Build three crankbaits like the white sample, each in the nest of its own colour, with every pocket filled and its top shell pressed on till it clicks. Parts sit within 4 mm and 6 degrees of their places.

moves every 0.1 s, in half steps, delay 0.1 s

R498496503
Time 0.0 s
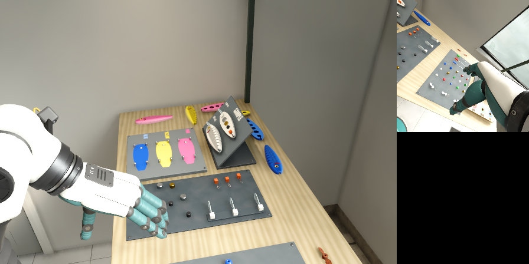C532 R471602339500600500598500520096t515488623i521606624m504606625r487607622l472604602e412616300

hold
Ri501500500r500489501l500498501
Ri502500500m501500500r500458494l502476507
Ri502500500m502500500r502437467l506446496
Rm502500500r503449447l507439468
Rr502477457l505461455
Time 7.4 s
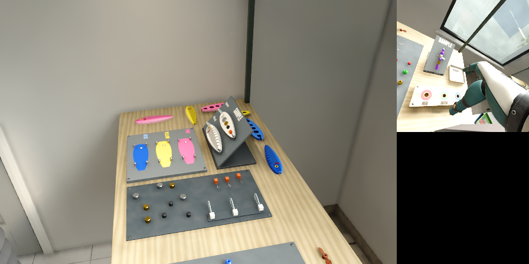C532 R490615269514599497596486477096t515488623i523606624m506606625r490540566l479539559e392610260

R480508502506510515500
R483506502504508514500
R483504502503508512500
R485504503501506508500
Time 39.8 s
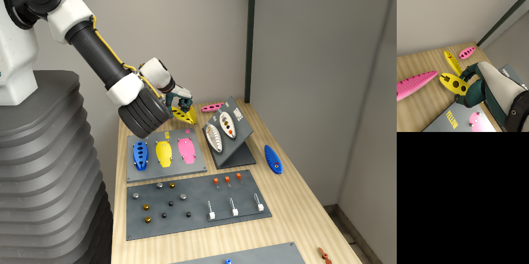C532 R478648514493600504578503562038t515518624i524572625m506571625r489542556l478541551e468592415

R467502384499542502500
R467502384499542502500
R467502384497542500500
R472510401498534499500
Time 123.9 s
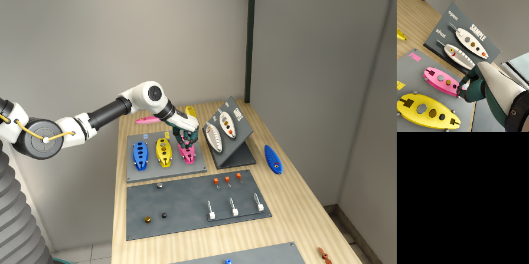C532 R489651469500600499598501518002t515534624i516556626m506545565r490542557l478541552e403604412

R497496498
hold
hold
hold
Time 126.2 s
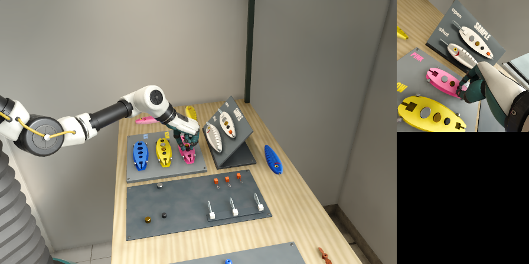C532 R489655469500600500598500518005t515531624i516558626m506545565r490542557l478541552e403604414

Rt500496500i499508499m500499507r501497504
Rt500499500i499504500r500499506
R497494500t500502500m500501504l501500502
R497480500m500500502r500501503
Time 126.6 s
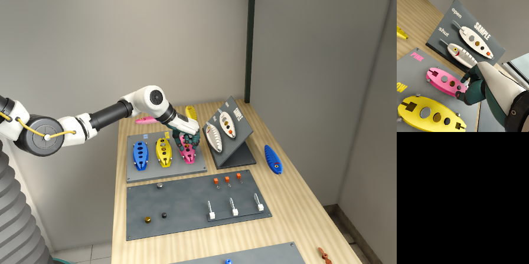C532 R489655469500600500598500518014t515527624i515567626m506544571r490540562l478540555e403604414

R501466496m500500502r500500502l500500502
R515464478m500499503r500500502l500500502
R532474457
R551486436l500500502
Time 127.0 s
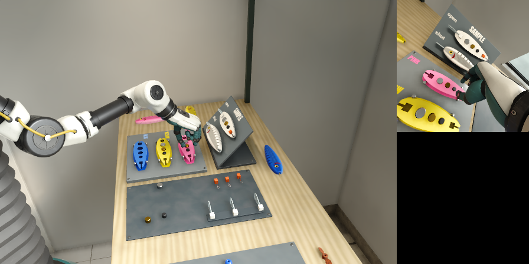C532 R491650467500600500598500519012t515528624i515566626m507544573r490540565l478540558e404604412

R565492422500498500500
R570496415i500499500l501500501
R573496412l501499501
R569496417
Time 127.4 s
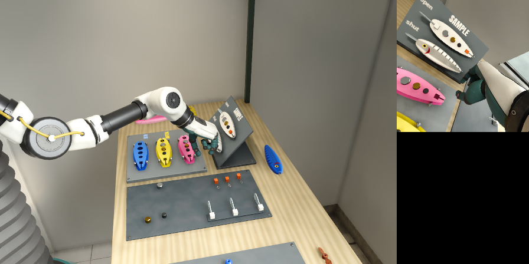C532 R505649452500600500598500519012t515528624i515566626m507543574r490541566l478540559e412600403

R566496420
R555496431
R542496447
R521496471
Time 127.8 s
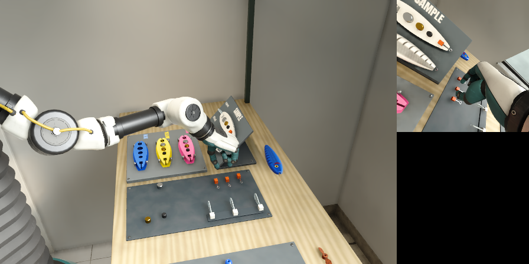C532 R519649436500600500598500519012t515528624i515565626m507543574r490540566l479539560e422592397

hold
hold
hold
R497496500500498500500
R497498500
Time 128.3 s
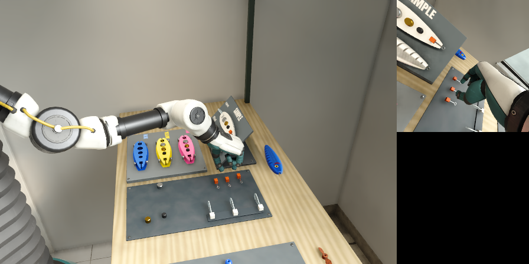C532 R520649435500600500598500519012t515528624i515565626m507543574r490540566l479539560e422592397

R496514502500496500500
R493532505500496500500
R493538505500496500500
R495532503500496500500
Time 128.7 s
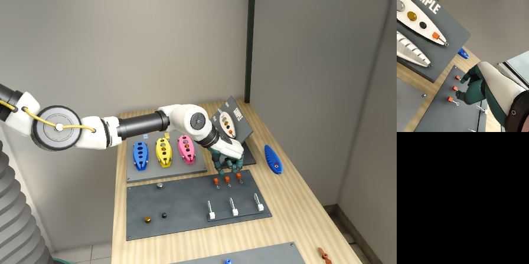C532 R520655435499600500597501522012t515528624i515565626m507543574r490540566l479539560e422591400

R496524502
R496518499
R496508499
hold
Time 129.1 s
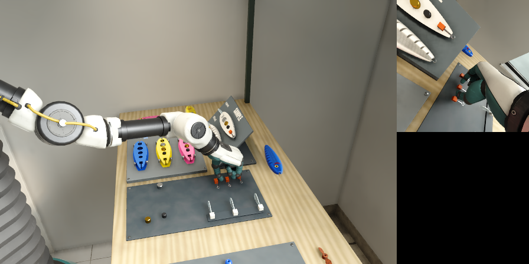C532 R520659436499600500597501523012t515528624i515565626m507543574r490540566l479539560e422591403

hold
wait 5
Rt500505500i501493500
hold
Rt500505500i501493500
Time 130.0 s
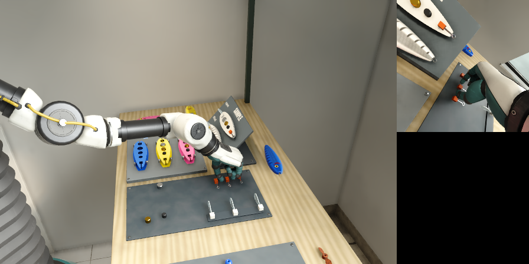C532 R520660436499600500597501523008t515530624i515562626m507543574r490540566l479539560e422591403

Rt500505500i501493500
Rt500504500i501493500
Rt500505500
Rt500504499i501494498
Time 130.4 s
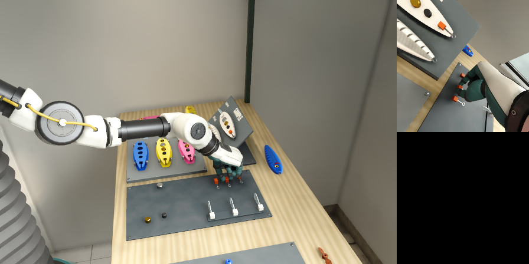C532 R520660436499600500597501523001t515534625i516556627m507543574r490540566l479539560e422591403

Rt500508497i501491496m500500497r500500497l500500498
R496488499t501508497l501500497
R496472499t501511497i501490497m500500497r500500497
R490452503t501510498m500500497r500500497l501501497
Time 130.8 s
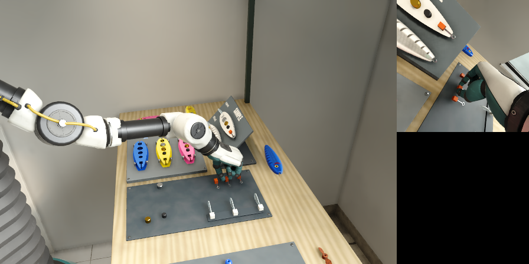C532 R519659436499600500597501523000t515534624i516555626m507544571r490540563l479539557e422591403

R478440508m500500497
R454446519500502500500i502489497m500500497r500500497l500500498
R424468534m500500497r500501497l500500498
R403486545500504500500
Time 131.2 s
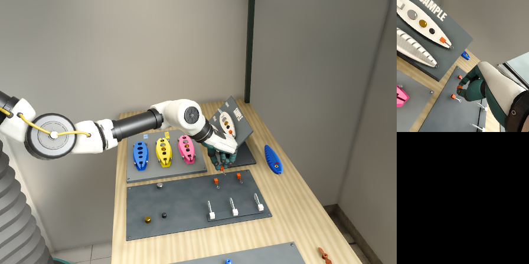C532 R514649438500600500597500523000t515535625i516555627m507544568r490540560l479540555e420594395

R396494547t502510497m500500497r500501498l500501498
R397496549500504500500
R397498549
R399498550499504502500
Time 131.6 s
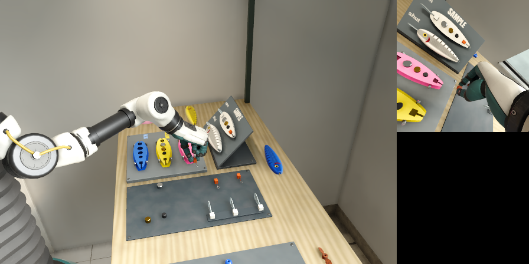C532 R493648447500600500598500520000t515534625i517554626m507544565r490541558l479540553e409603390

R399498547
R409504543502504501500
R427512534
R454514522
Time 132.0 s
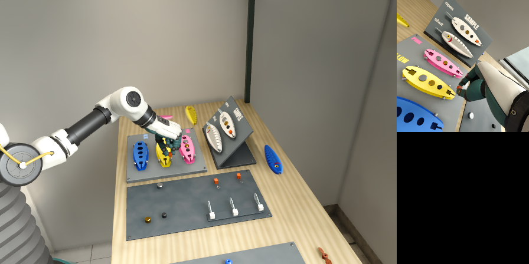C532 R475649456500600500598500518000t515534625i517554626m507544564r490541558l478541552e395610394

R480508509
hold
hold
hold
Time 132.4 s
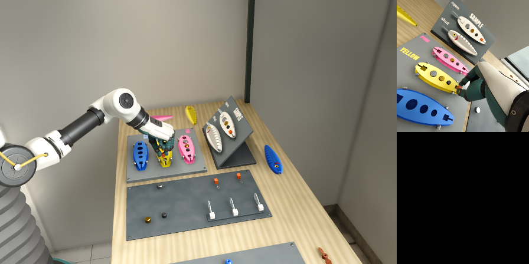C532 R471651458499600500598500517000t515534625i517554626m507544564r490541558l478541552e391612396

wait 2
R498496503
hold
R499498502t503511497i501491497m500501500r500501499l500501500
hold
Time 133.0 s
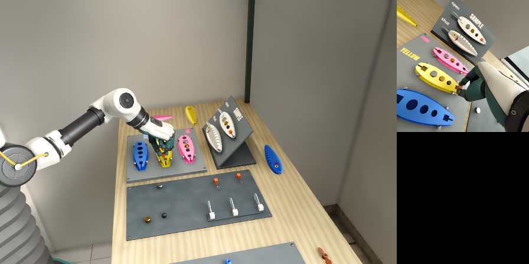C532 R471651458499600500598501518000t515534625i517554626m507544564r490542558l478541552e390612396

hold
R499496502
R499498502i501493498
R500504500500502497500
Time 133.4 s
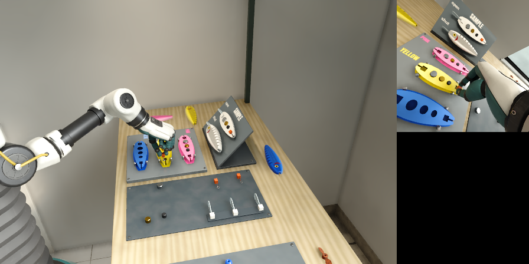C532 R471651458499600500598500518001t516533625i516553626m507545564r490542557l478541552e391612396

R501510498499502494500
R500514500
R500512500500500497500
hold
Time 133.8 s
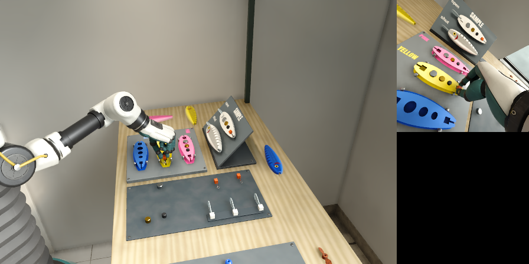C532 R472654458502600500599498517001t516533625i516554626m507545564r490542557l478541552e390612396

R497500500
hold
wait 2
Rt501506498i501496499
Rt500501500i500501500
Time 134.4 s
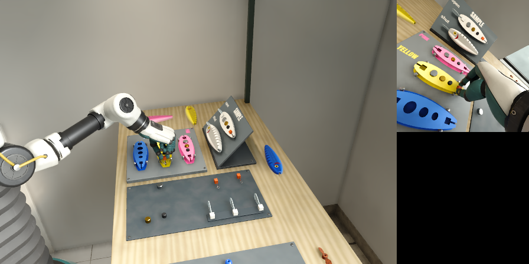C532 R472654458502600500599498517001t516533625i516554626m507545564r490542557l478541552e389613397

Rt500498500i500502500
Rt500496500i499504500
Rt500491499i498514499m500499502r500500502l500500502
Rt500491499i498517498m500499505l501498503
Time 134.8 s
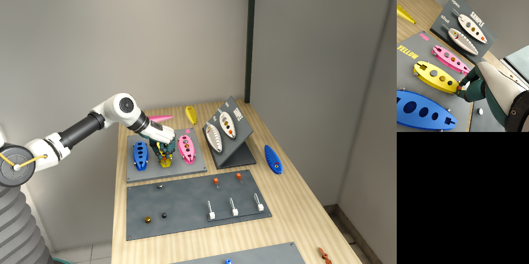C532 R472654458502600500599498517004t516530626i516554626m507545564r490542557l478541552e389613397

Rt500497499i499511498m500500504r500498506l500499503
Rt500503500i500503500m500500502l501498503
R498488499i500498501m500500502r500500504l501498503
R498474499r500500502l501499503
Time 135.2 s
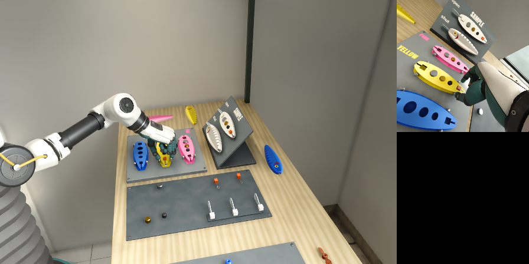C532 R472655458502600500599498517016t516525624i515568625m507544569r490540562l478540556e389613397

R511466493m500500502r500500502
R532468479m500500502
R558478462m500500502r500500502l500500501
R580488448500498503500m499500502
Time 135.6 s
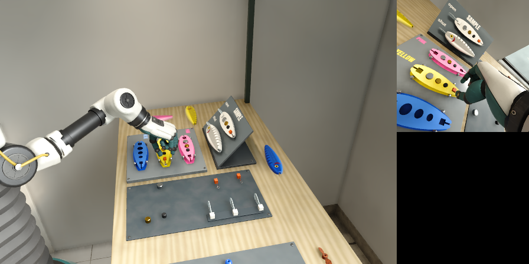C532 R476649455502600500599498517012t516528625i515566626m507543571r490540565l479539559e395610393

R591496440m499500502
R596496438500496500500m500500502
R593498438500496500500
R591496440
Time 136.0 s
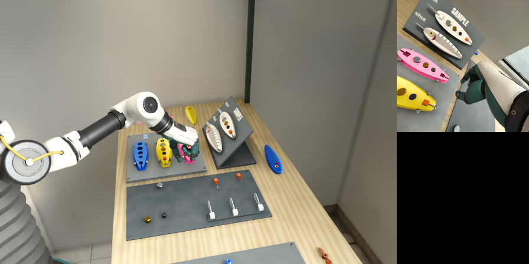C532 R494649444501600500598499519012t516528625i515566626m506543573r490540566l479539559e409602386

R582496445500498500500
R565496457
R541496471
R517496488500500500500
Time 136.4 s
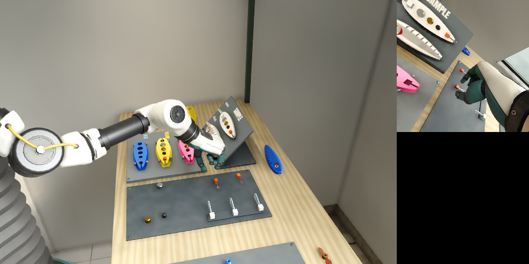C532 R509649435500600500598500520012t516528625i515566626m507543574r490540566l479539559e416597386

hold
R497496500
hold
R497500500
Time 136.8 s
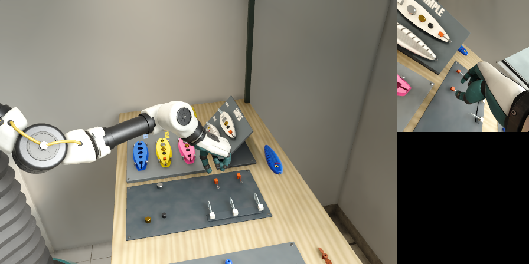C532 R511649433500600500598500520012t516528625i515566626m507543574r490540566l479539559e417596387

R498516503
R498532506
R497538508
R496532505
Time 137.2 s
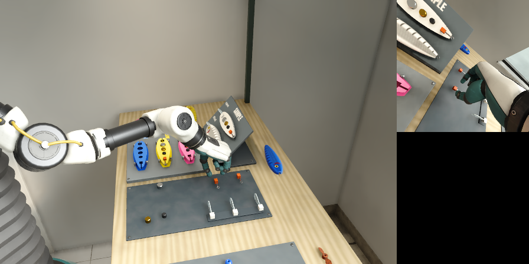C532 R511655434500600500598500520012t516528625i515566626m507543574r490540566l479539559e416597390

R496524502
R497518500
R497510500
R497502500498498499500
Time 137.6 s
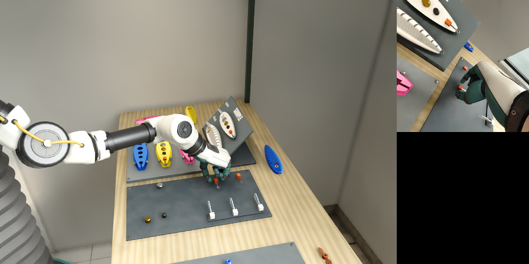C532 R511660434500600500598500520012t516528625i515566626m507543574r490540566l479539559e416598393

R497496500
hold
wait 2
Rt499506500i500494500
hold
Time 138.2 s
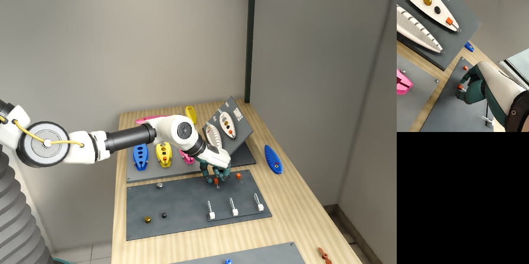C532 R511660434500600500598500521012t516528625i515566626m507543574r490540566l479539559e416598393

Rt500506500i501493500
Rt500506500i501493500
Rt500506500i501493500
Rt500506499i501493499
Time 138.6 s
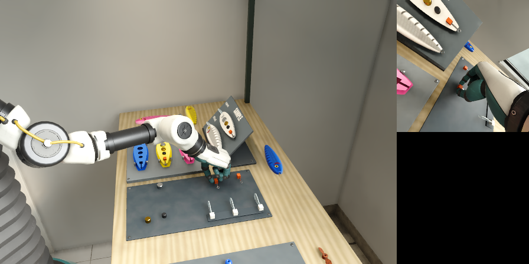C532 R511660434500600500598500521001t515534625i516558626m507543574r490540566l479539559e416598393

Rt500505498i501494498r500500499
Rt501509496i502491496m500500497r500500497l500501498
R497494500i501492497l501500497
R497480500m500500497r500500497l501500497
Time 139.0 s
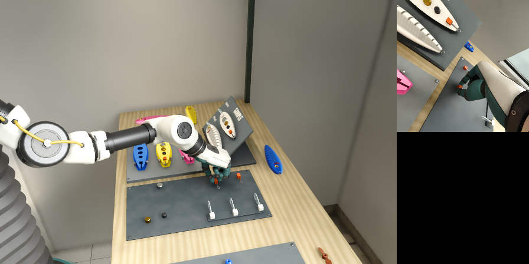C532 R511660434500600500598500521000t515536625i516556626m507543573r490540565l479539559e416598393

R496464502t501508498m500500497r500500497l501500497
R487446513
R475440531500502500500t501507498m500500497r500500497l500500498
R455456559
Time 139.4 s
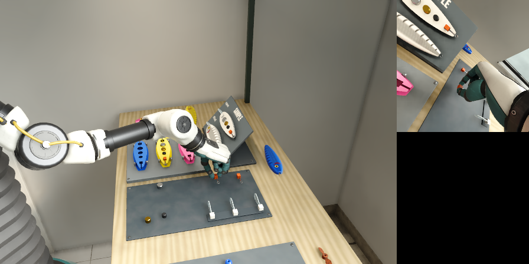C532 R510653436500600500598500521000t515536624i516557626m507543569r491540561l479539555e416598390

R437482583m500500497r499501497l500501498
R427496598
R431498596500502500500
R441506581m500501498r500501499l500501499
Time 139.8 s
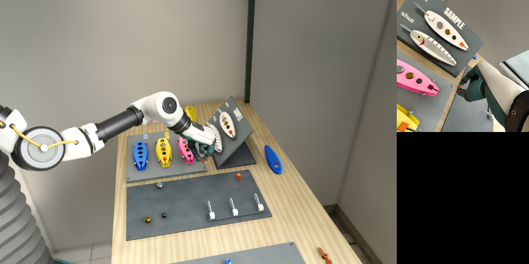C532 R500649449500600500598500520000t515536624i516557626m507544566r490541558l479540553e410602396

R454514558
R475512531
hold
hold
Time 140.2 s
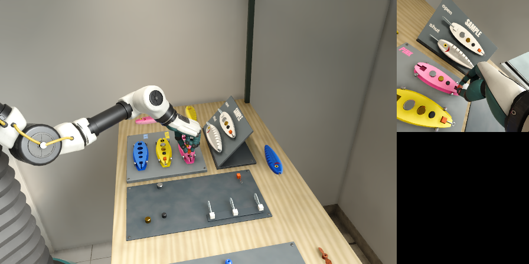C532 R491651462500600499598500519000t515536624i516557626m507545564r490542558l478541552e404605406

hold
hold
hold
R497496498
hold
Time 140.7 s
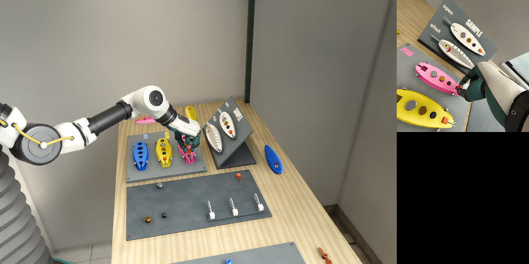C532 R491652462500600500598500519000t515536624i516557626m507545564r490542558l478541552e404605406

hold
hold
R497504500500504497500
R497510500501506493500
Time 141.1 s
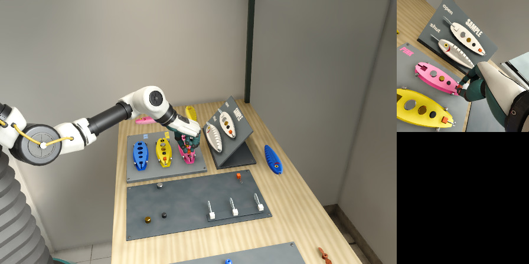C532 R491652462500600500598500519000t515536624i516557626m507545564r490542558l478541552e404605406

R494514501501506496500
R496510499
R498504499
hold
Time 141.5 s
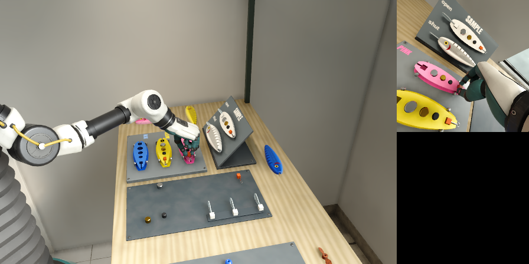C532 R490655462503600500599498516000t515536624i516557626m507545564r490542558l478541552e402606406

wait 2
Rt501504499i501496499
Rt500501500i500501500
Rt500498500i500502500
Rt500496500i499504500
